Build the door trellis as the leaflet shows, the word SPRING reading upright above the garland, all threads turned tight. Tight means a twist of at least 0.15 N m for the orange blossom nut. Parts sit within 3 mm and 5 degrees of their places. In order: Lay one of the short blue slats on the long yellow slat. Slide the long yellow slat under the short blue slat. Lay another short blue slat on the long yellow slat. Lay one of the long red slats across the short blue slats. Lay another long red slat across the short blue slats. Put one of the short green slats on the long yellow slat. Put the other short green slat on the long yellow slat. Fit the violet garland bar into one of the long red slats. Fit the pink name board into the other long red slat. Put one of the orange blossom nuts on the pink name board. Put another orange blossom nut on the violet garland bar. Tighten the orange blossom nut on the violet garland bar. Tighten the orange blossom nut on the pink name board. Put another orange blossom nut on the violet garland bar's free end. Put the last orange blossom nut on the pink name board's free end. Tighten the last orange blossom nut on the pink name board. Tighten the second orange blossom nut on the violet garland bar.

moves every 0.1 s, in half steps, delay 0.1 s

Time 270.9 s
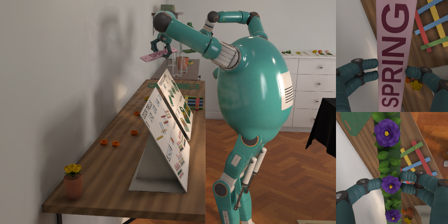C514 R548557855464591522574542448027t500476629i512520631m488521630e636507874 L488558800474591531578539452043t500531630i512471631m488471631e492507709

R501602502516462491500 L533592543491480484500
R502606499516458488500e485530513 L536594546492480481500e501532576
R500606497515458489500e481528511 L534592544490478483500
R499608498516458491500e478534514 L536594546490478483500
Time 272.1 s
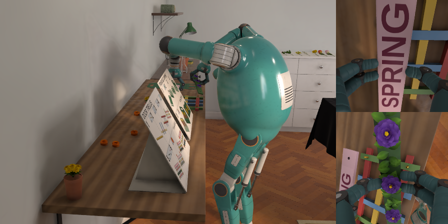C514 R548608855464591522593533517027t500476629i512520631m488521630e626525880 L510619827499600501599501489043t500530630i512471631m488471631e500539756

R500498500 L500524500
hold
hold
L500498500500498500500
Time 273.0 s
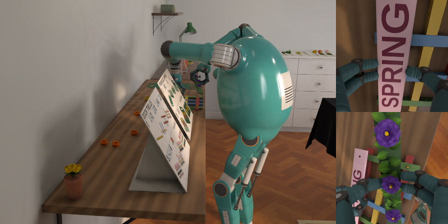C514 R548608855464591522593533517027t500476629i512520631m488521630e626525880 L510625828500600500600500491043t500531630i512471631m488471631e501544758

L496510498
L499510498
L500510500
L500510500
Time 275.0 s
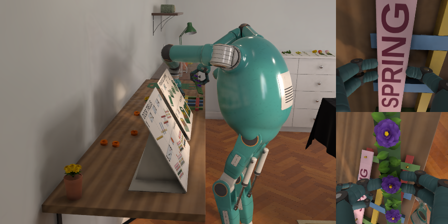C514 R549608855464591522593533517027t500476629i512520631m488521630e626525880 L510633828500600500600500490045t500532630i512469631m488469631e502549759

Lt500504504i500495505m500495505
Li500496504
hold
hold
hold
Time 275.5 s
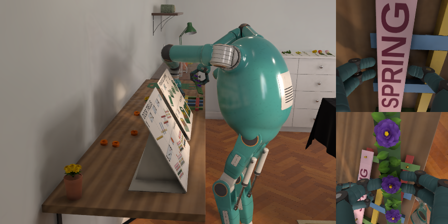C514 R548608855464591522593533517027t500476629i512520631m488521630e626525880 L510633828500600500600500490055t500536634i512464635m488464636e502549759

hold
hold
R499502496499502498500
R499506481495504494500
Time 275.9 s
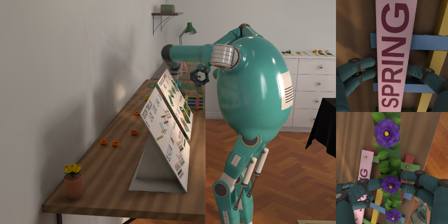C514 R549608855464591522593533516027t500476629i512520631m488521630e626525880 L510633828500600500600500490055t500536634i512464635m488464636e502549759

R498512460489508488500 L500494500
R494518437482512481500 L500478500
R494524420478516474500e416504482 L496460495503500500500
R493528411478520469500e405508475 L487450482505498504500
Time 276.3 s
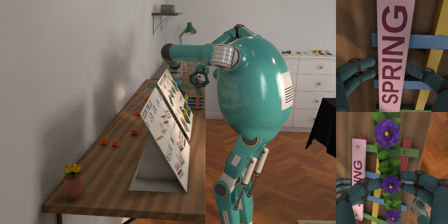C514 R548611845476596514597523507027t500476629i512520631m488521630e618526879 L510630828500600501600500490055t500536634i512464635m488464636e502547758

R494532413478520469500e412518474 L474444467511494509500
R496538429482516476500e430528479 L461452449517490513500
R498544452488510484500e448532483 L450460435522486516500
R498540474494504492500 L445462427524484517500
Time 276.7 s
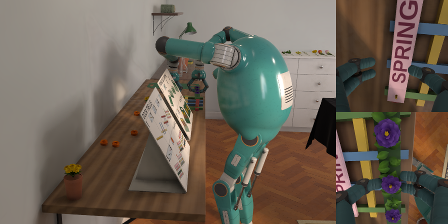C514 R547619827498600502600503492027t500476629i512520631m488521630e599530874 L503619820491599510600509497055t500536634i512464635m488464636e495537747

R500534490498502497500 L445462424526486516500e467454393
R502520499 L450466427526488516500
L456470438522488514500
L467480455516490508500
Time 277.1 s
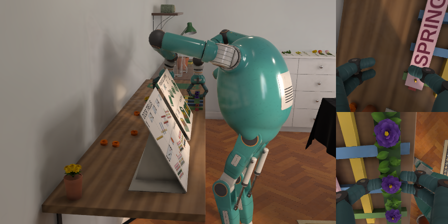C514 R547625825500600500599500490027t500476629i512520631m488521630e594535873 L491611804477593528597521510055t500536634i512464635m488464636e487528724

L478486469509494506500
L488494487505498504500
L496498498
hold
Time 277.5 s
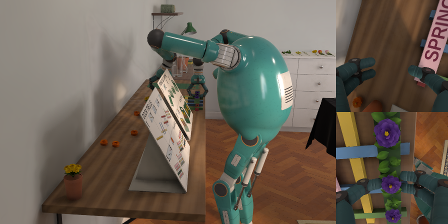C514 R547625825500600500600500490027t500476629i512520631m488521630e595535873 L486608799472590534596524516055t500536634i512464635m488464636e486526713

hold
R500500500
R502504499500500503500
R504508499497502507500
R506510501
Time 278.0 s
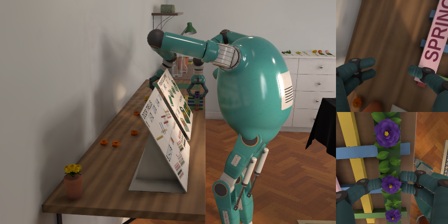C514 R547625825499600500600501490027t500476629i512520631m488521630e595535873 L486608799472590534596524515055t500536634i512464635m488464636e486526713

R501510502
R500510500
R500510500
R500510500
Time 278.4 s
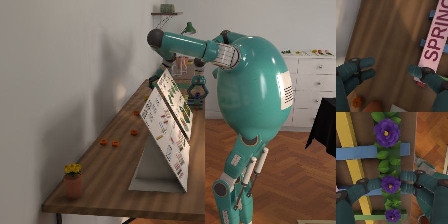C514 R548627825497600499599503489027t500476629i512520631m488521630e596536874 L486608799472590534596524515055t500536634i512464635m488464636e486526713

R500510500
R502512499
R499512498
R497510500
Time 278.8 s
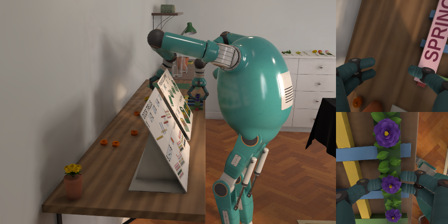C514 R548630825497600499599503489027t500477629i512520630m488521630e596538874 L486608799472590533596524515055t500536634i512464635m488464636e486526713

R500510500m500495497
R501510502
R500510500
R500508500
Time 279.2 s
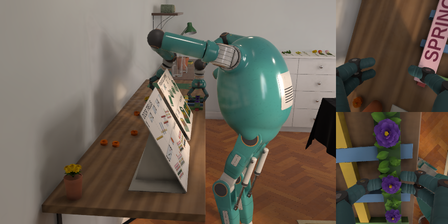C514 R548632825497600499599503489027t500477629i512520630m488520630e595539874 L486608799472590534596524515055t500536634i512464635m488464636e486526713

R502504499
hold
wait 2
Lt500503503i500498502m500498502
Lt500513509i500487508m500488508
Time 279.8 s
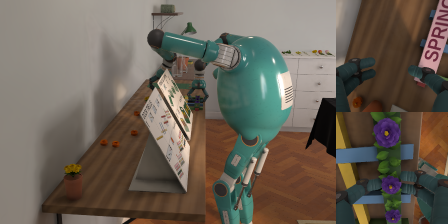C514 R548632825497600499599503489027t500476629i512520630m488520630e595540874 L486608799472590533596524515055t500536634i512464635m488464636e486526713

Lt500527512i500474512m500474511
Lt500530509i500468509m500468508
Lt500525503i500479504m500479504
Li500489500m500490501
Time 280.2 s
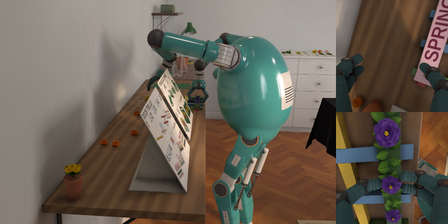C514 R548632825497600499599503489027t500476629i512520630m488520630e595540874 L486608799472590533596524515114t500566647i512434647m488434647e486526713

Lt500506499i500495499m500495500
hold
Rt500505498m500496499 Lt500499500i500501500m500500499
R500502500t500502499i500498499m500498499 L494498492500492497500t500489500i500510500m500510500
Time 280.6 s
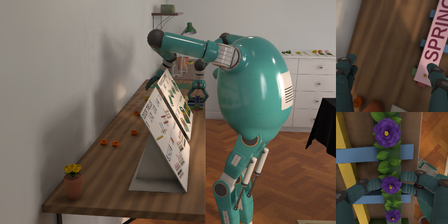C514 R548632825497600499599503489027t500476629i512520630m488520630e595540874 L486608799472590534596524515126t500575646i512427647m488426647e486526713

R500500500t500499500i500501500m500501500 L485494479504482495500t500488500i500512500m500511500
Rt500498500i500502500m500502500 L475488462506468491500t500489499i500511499m500511499
Rt500497500i500503500m500503500 L463484445507454485500t500492499i500510499m500510499
Rt500496500i500504500m500504500 L457484437507446483500t500494500i500511500m500511500e505488442
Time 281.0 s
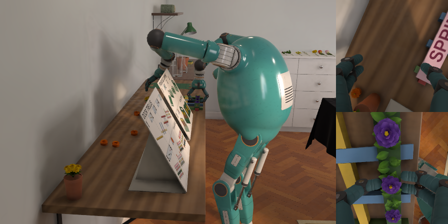C514 R548632825497600499599503489031t500474629i512522630m488522630e595540874 L482606793471590531592518533105t500562646i512440647m488440647e485526708

R500498500 L454486437508444480500t500495500i500512500m500512500e506488444
R500484500i500504500m500503500 L454490437505444476500t500494500i500513500m500512500
R501466502 L453500435501442474500t500493500i500512500m500512500
R501442514504496505500t500500501m500502501e524456505 L453502438497444472500t500492500i500512500m500512500
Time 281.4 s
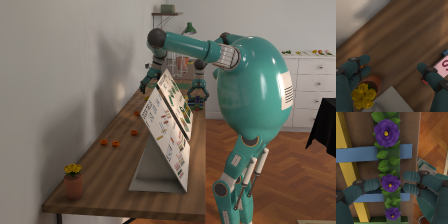C514 R548630825497600499599503489038t500471629i512526630m488526630e595539874 L472604778474594523572502570083t500554646i512455646m488454647e487525696

R501430532507492513500e543446511 L456510438493446470500t500491500i500511500m500512500
R503430555514486519500e564448518 L459516443489446468500t500491500i500505500m500505500
R505436578520480525500e584458521 L459524446484448467500t500491500i500505500m500505500
R504448591524476527500e594466521 L460530452483454470500t500491500
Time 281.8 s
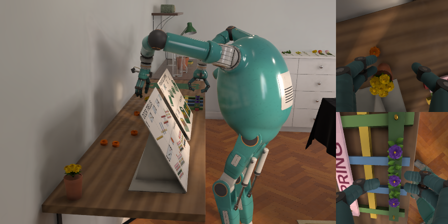C514 R548615834485599506599515498039t500471630i512527630m488527631e604529876 L463607765490599510536494593062t500544646i512465647m488465647e487526690

R505464593526476526500 L467542457484460474500t500499500i500501500m500502500
R503478576524480520500 L479546471488472484500t500496499i500505499m500505499
R501488556519486513500 L489542488494488495500t500495500i500501500m500501500
R501494532510492507500 L496530495t500495500
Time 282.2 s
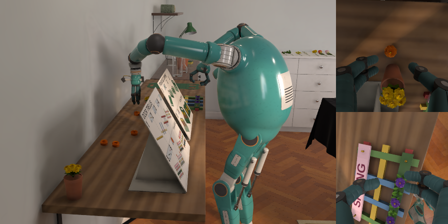C514 R549608853467592520594530518039t500471630i512527630m488527631e623525880 L458615757505600499511500599053t500538645i512469646m488468646e486531694

R501498512 L499512498500500500500t500499500i500500501m500500501
R500500503501500502500 Lt500498500i500499500m500499500
hold
hold
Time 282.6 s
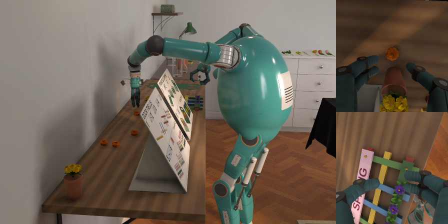C514 R549608856464591522592532521039t500471630i512527630m488527631e627525880 L457618756505600499510501599050t500535645i512468647m488468647e485533695

L498516501
L498534501
R500500500 L500550500
L499554498
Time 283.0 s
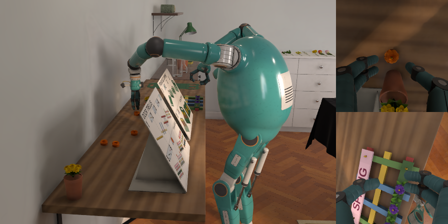C514 R549608856464591522592532521039t500471630i512527630m488527631e627525880 L457623757505600499510501599049t500534645i512468646m488467647e485534696

L500548500
L500536500
L499518498
L500506500
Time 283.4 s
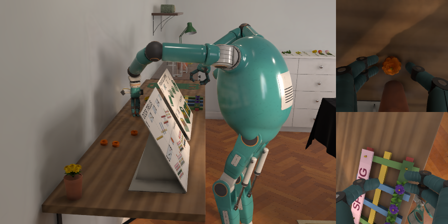C514 R549607856464591522592532521039t500471630i512527630m488527631e627525880 L457632756505600499510501599049t500534645i512468646m488467647e484540698

hold
hold
R484494502502494499500 L500498500t500492500i500508501m500508500
R465486503505486496500 L500496500t500488500i500511501m500512500
R442476505508480497500 Lt500488500i500512500m500512500
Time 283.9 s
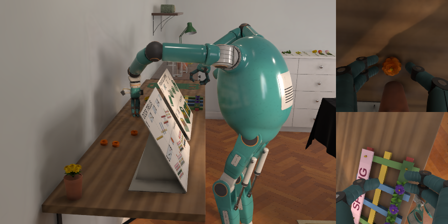C514 R548607856464591522592531523039t500471630i512527630m488527631e626525880 L457632756505600498510501599047t500532645i512468646m488468647e484540698

R427470505509474496500 Lt500495499i500504499m500504499
R416464506512468496500e444480484 L500498500t500484494i500513496m500512496
R411462507512466496500e442480481 Lt500498500i500502500m500502500
R416464506510470497500e446486480 Lt500491497i500508498m500508498
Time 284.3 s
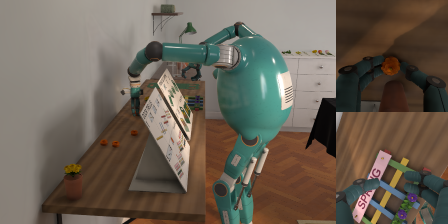C514 R532601857462590521587526542039t500471630i512527630m488527631e615522878 L457632756505600499510501599024t500520644i512479646m488479646e484540697

R423466506510472497500 Lt500483494i500515496m500514496
R440474506509478499500 Lt500478491i500518494m500517494
R461486504506486498500 Lt500481492i500516494m500515495
R482492503503492500500 Lt500483493i500515495
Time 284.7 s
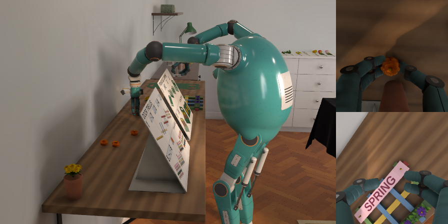C514 R516594858461590519576521561039t500471630i512527630m488527631e605520874 L457632756505600499510501599020t500518644i512481646m488481646e484540697

R496496501 L500496500t500485494i500513495m500513496
L500480500t500486495i500512496m500511497
L500460500501498502500t500487495
L497434502502490506500t500488496i500511497m500510497
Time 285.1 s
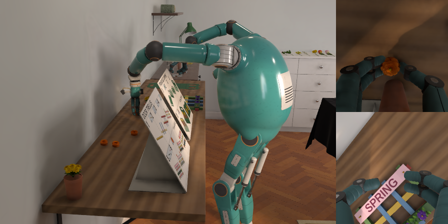C514 R513593859460590519574520564039t500471630i512527630m488527631e603520873 L457630756505600499510501599021t500518644i512480646m488481646e484539697

L492412503504480509500e511448477
L489396505508468514500t500489496i500510497m500509497
L487392507510458517500
L486394508512456516500t500490496i500509497m500508497
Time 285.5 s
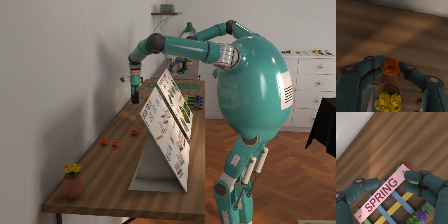C514 R513593859460590519574520564039t500471630i512527630m488527631e603520873 L455612757498600503496497600021t500519645i512480646m488481646e486529692

L485392506514456517500t500490497
L485392506514454517500
L484392509517456517500m500508498e519460482
L484392509521456515500e520460483
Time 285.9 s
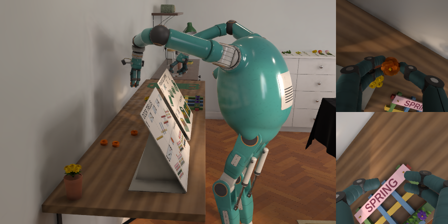C514 R513593859460590519574520564039t500471630i512527630m488527631e603520873 L452588759482598509464485592021t500519645i512480646m488481646e490520685

L485396506521458515500
L486396508522460514500
L487408507520462510500t500491497i500508498m500507498
L489428505517470507500
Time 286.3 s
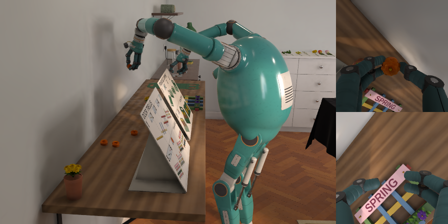C514 R513592859460590519574520564039t500471630i512527630m488527631e603520873 L448565761467593517440466572021t500519645i512481646m488481646e494512682

L494452505512482506500i500507498
L495476504505492504500t500492497
L498494501501498502500
L500500500
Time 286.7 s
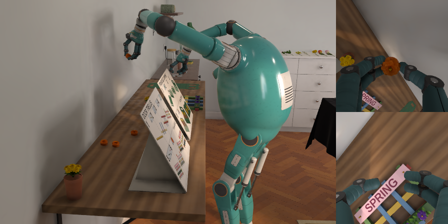C514 R513593859460590519574520564039t500471630i512527630m488527631e603520873 L446553762460590519431457558022t500519645i512480647m488481646e496510681

hold
R500500500 B500500501
B499503508
B498507520
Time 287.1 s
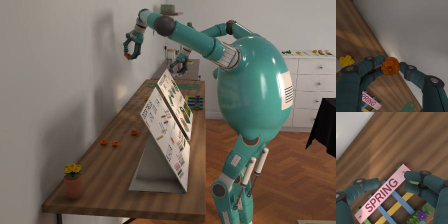C514 R513593858460590519574520564039t500471630i512527630m488527631e603520873 L446553761460589519431457558022t500519645i512480647m488481646e496510681

B497511535
B495515548
B494519559
B493522566
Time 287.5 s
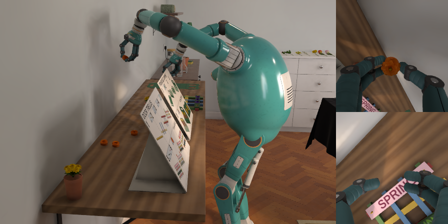C514 R499593841458590513566520573039t500471630i512527630m488527631e590520868 L444553737458589514425457550022t500519645i512480647m488481646e502510666

B492523570
B492523571
B492522571
B493520566
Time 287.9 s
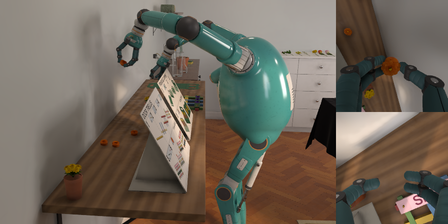C514 R479593805456590504549520585039t500471630i512527630m488527631e562520851 L447553691456589505416456532022t500519645i512480647m488481646e519510636

B494518557
B495515546
B496511535
B498506521
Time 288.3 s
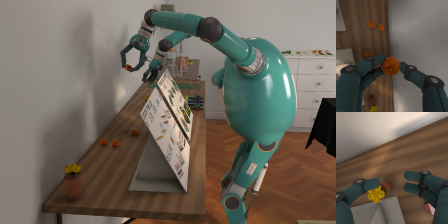C514 R469593775456590497534520592039t500471630i512527630m488527631e542520833 L457553658455589498412456518022t500519645i512480647m488481646e538510613

B499503509
B501503510
B502507522
B503513538
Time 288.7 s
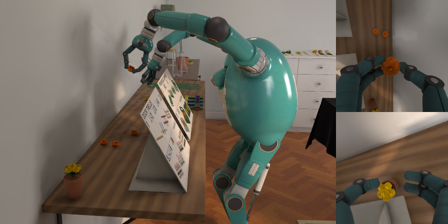C514 R467593768456590495530520593039t500471630i512527630m488527631e537520828 L460553651456589495411457514022t500519645i512480647m488481646e544510608

B504517551
B504521561
B505523568
B505523571
